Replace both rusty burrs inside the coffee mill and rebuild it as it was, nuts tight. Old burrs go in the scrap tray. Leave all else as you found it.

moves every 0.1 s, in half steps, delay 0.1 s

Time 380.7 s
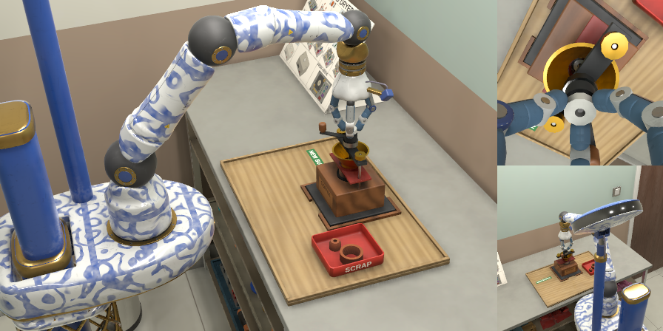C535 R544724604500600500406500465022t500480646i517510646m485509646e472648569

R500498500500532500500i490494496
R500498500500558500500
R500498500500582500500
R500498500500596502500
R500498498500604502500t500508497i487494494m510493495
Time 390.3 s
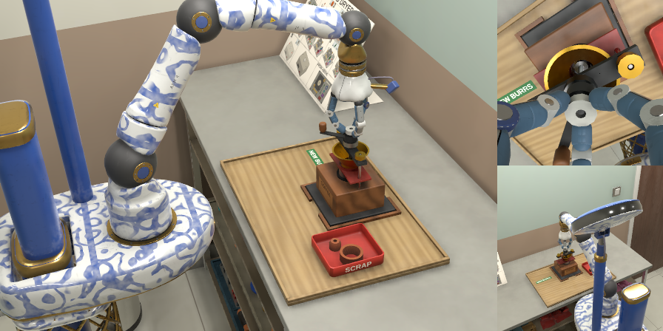C535 R544724604500600501430501428022t500481647i518507646m485511646e464648595

R500494498t500499500i501502500m499501500
R498486499t500499499i502502499m499500499
R493476498t500494499i504503500m496502500
R476460494t500488498i509507500m490504500
R456444489t500484500i513509501m485507501
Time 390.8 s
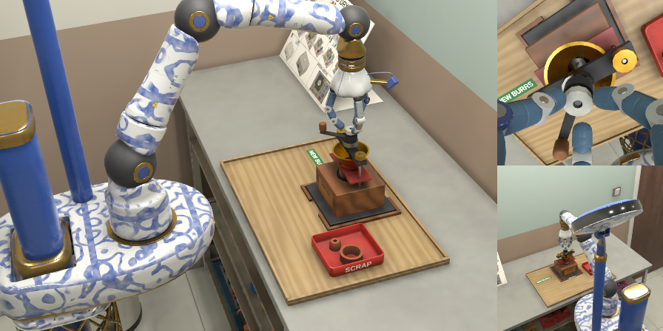C535 R542719603501600500430501429034t500474646i523511646m480513646e461646593

R433436482t500483500i516511501m483508501
R418434478499498502500t500483500i517511500m482509500
R413440475t500483500i517511500m482509500
R418450478t500482500i517510500m482510500
R436466483i511507500m488507500
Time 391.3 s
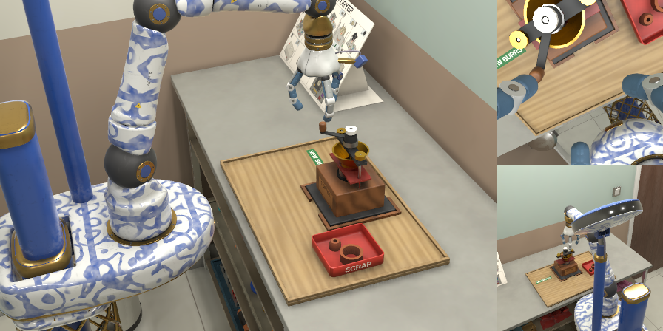C535 R521703597501600500430501428089t500447647i546526647m455526647e441635581

R460480488
R480492495
hold
hold
R502500500500498500500
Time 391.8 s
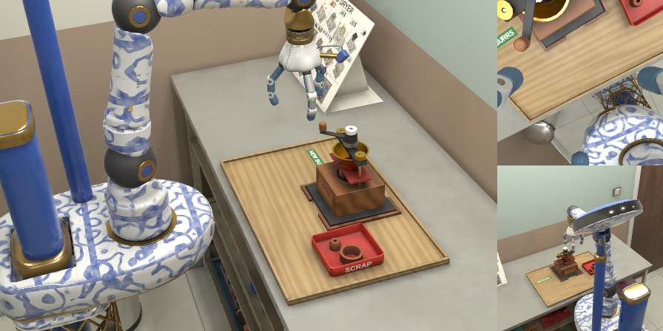C535 R515700596500600500430500428103t500440647i552530647m449530647e437634577

hold
R500500500500500500500
hold
hold
hold
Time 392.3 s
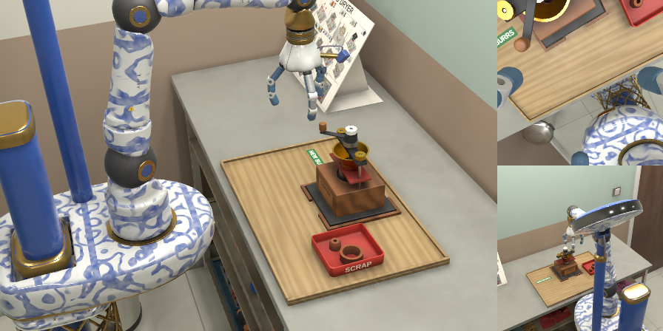C535 R516700596500600500431500428103t500440647i552530647m449530647e437634577

hold
hold
hold
hold
hold
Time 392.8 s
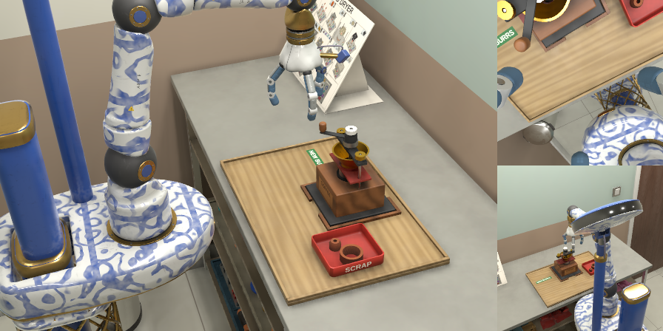C535 R516700596500600500431500428103t500440647i552530647m449530647e437634577

done
